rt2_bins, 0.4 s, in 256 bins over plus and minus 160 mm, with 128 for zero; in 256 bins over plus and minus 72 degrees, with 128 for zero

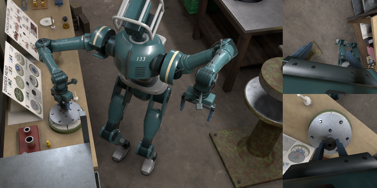R 399 -253 121, 0 -1 -100, 8 100 -1, 38. L 354 434 414, 0 0 -100, 0 -100 0, 110. Base. Camera 1233 568 1426, -62 -28 -73, -45 89 4

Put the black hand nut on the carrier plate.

0 128 128 120 128 128 84 189 128 128 128 128 128 128 0 128 128 128
